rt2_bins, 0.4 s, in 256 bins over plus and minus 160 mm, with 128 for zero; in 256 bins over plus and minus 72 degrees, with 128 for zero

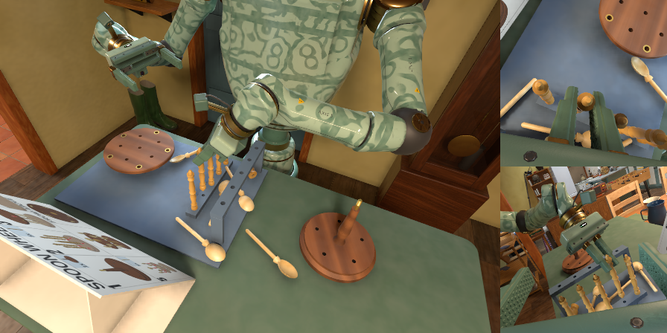R 359 -202 280, 34 94 -7, 92 -35 -15, 110. L 439 -44 155, 15 -59 -79, -97 -24 0, 14. Camera 833 224 581, -68 -25 -69, -41 91 6

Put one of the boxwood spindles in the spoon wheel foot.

0 129 128 149 128 128 128 0 129 128 149 128 128 128 254
